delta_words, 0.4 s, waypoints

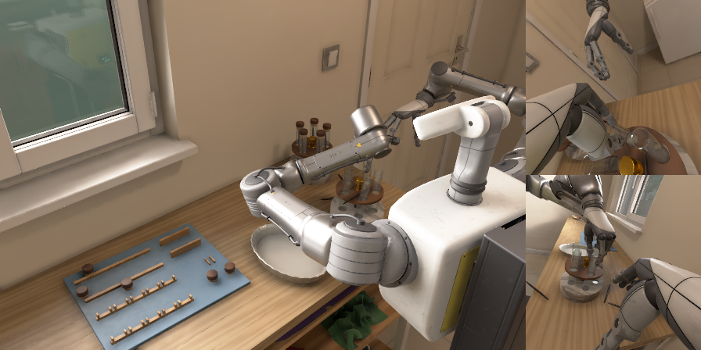R 459 775 1409, -12 93 -35, -97 -18 -16, 104, tips 9 -10 133, 25 112 135, 6 113 135, -11 113 131. L 321 788 1282, -4 100 3, -34 2 -94, 8, tips 16 -36 133, 16 -71 135, 7 -49 68, -11 -47 60. Base. Camera 1799, 0 54 84, 100 1 0

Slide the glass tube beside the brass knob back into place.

R right 1t500500500i500500500m500500500r500500500 L right 6 down 5 near 3 tipleft 1 close 8t507459478i509544476m500500500r500500500 B500500500
